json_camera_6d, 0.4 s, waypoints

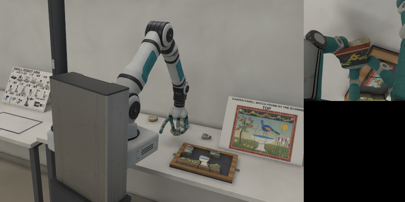R 140 166 1557, -6 94 33, 55 31 -78, 42, tips 0 -30 146, 90 -29 145, 17 23 146, -17 23 147, -89 -29 145. Base. Camera 746, 5 -94 -33
{"arm": {"position": [0.140, 0.166, 1.557], "rotation": [0.836, -0.138, 0.532, 0.546, 0.306, -0.780], "gripper": 0.042, "thumb": [0.000, -0.030, 0.146], "index": [0.090, -0.029, 0.145], "middle": [0.017, 0.023, 0.146], "ring": [-0.017, 0.023, 0.147], "little": [-0.089, -0.029, 0.145]}, "base": [0.000, 0.000, 0.000]}

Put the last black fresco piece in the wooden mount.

{"arm": {"position": [0.230, 0.202, 1.485], "rotation": [0.995, 0.020, 0.097, 0.085, 0.329, -0.940], "gripper": 0.028, "thumb": [0.000, -0.022, 0.144], "index": [0.091, -0.030, 0.144], "middle": [0.013, 0.017, 0.143], "ring": [-0.011, 0.016, 0.144], "little": [-0.089, -0.029, 0.145]}, "base": [0.000, 0.000, 0.001]}
